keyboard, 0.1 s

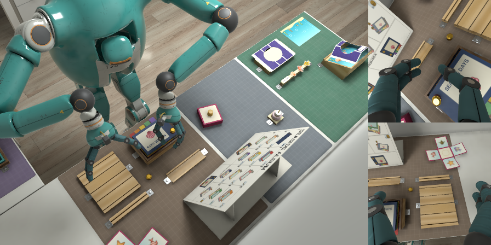R -161 1020 423, 37 77 -51, -79 -3 -62, 126, tips 0 -93 133, 12 92 135, -12 91 135. L 16 1109 548, 8 82 -57, -92 28 28, 34, tips 0 26 145, 12 -25 146, -12 -25 146. Base. Camera 2016, 5 87 50, 100 -6 0

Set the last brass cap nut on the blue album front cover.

B 9 -12 -2.0
